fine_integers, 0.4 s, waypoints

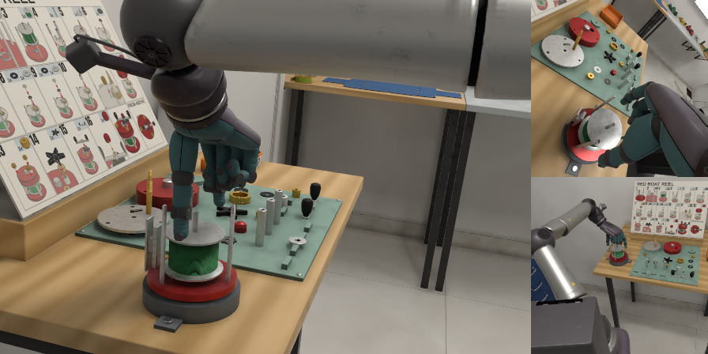R 589 -74 103, -3 -2 -100, -39 -92 3, 60, tips 15 -4 125, 15 98 125, 7 43 74, -10 40 67, -22 39 59. Base. Camera 588 554 339, -10 -95 -29, -99 8 8
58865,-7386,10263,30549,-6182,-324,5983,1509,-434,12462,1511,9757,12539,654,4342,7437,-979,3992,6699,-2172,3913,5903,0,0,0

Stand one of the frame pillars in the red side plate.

55211,-13839,12146,30956,-3396,1161,3320,1516,1523,12453,1517,7690,12526,637,4358,7491,-981,3984,6650,-2074,3917,6004,-1,0,1
